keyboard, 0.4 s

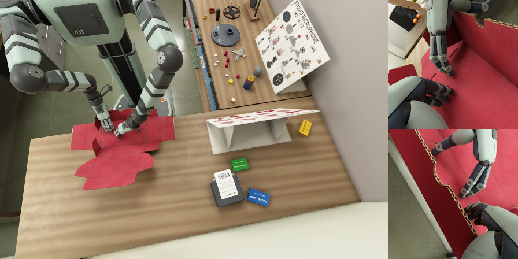R -434 946 430, -2 100 4, 37 4 -93, 81, tips 13 -32 89, 18 110 89, 3 111 91, -11 111 88. L -325 940 355, -1 100 -2, 98 2 21, 81, tips 13 11 103, 18 -89 104, 3 -90 105, -11 -90 102. Base. Camera 1754, 1 93 36, 100 -2 0

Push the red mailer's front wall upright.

R> d2 r5 s10 i3 j1 thumb -1 1 0
